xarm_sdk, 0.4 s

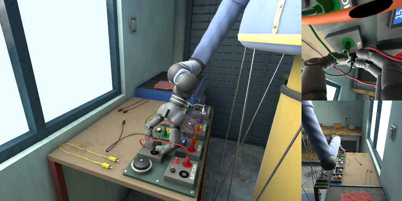R 522 24 50, 44 21 -87, -63 77 -13, 19, tips 0 -21 159, 15 21 158, -15 20 160. Base. Camera 600 581 453, -10 -93 -36, -99 10 1
arm.set_servo_cartesian([521.7, 23.6, 49.6, -171.2, 28.1, -136.4])
arm.set_gripper_position(108)
arm.move_thumb(0.0, -21.5, 158.7)
arm.move_index(15.2, 20.7, 157.7)
arm.move_middle(-15.2, 20.0, 159.8)
base.move(0.0, 0.0, 0.0)

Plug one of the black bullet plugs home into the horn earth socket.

arm.set_servo_cartesian([521.4, 24.8, 48.1, -171.1, 28.3, -136.4])
arm.set_gripper_position(132)
arm.move_thumb(0.0, -22.0, 158.8)
arm.move_index(15.2, 29.7, 163.6)
arm.move_middle(-15.2, 19.6, 160.1)
